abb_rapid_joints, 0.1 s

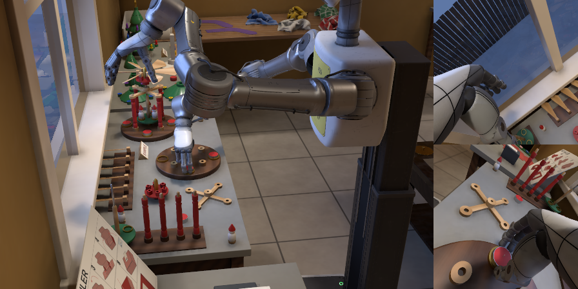R joints 29 54 -42 108 85 -63 -45, 539 -236 44, -1 0 -100, 8 100 0, 34, tips 14 24 134, 26 74 136, 6 74 135, -12 47 60. L joints 93 39 -59 103 65 -98 79, 675 11 489, 0 0 -100, -100 0 0, 104, tips 9 10 133, 25 -112 135, 6 -113 135, -11 -113 131. Torso joints 776. Base. Camera 468 1440 1015, -2 -89 -47, -100 3 -2
T_ROB_R: MoveAbsJ [28.6,54.3,-41.6,107.6,84.8,-62.8,-45.3], vmax, fine, tool0;
T_ROB_R: g_MoveTo 33.5;
T_ROB_R: Set_thumb [14.2,24.4,134.5];
T_ROB_R: Set_index [25.8,74.1,135.9];
T_ROB_R: Set_middle [6.4,74.0,135.0];
T_ROB_R: Set_ring [-11.6,47.0,60.0];
T_ROB_L: MoveAbsJ [93.2,38.9,-59.1,103.1,65.4,-98.1,78.7], vmax, fine, tool0;
T_ROB_L: g_MoveTo 103.7;
T_ROB_L: Set_thumb [8.8,9.9,133.1];
T_ROB_L: Set_index [24.9,-112.4,134.9];
T_ROB_L: Set_middle [6.5,-112.6,135.3];
T_ROB_L: Set_ring [-11.3,-113.2,131.3];
Set_torso [775.6];
Set_base [0.0,0.0,0.0];

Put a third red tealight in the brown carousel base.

T_ROB_R: MoveAbsJ [28.7,54.4,-41.6,107.7,84.9,-62.8,-45.2], vmax, fine, tool0;
T_ROB_R: g_MoveTo 34.6;
T_ROB_R: Set_thumb [14.5,24.8,134.4];
T_ROB_R: Set_index [25.8,75.6,135.4];
T_ROB_R: Set_middle [6.4,74.7,135.0];
T_ROB_R: Set_ring [-11.6,47.1,60.0];
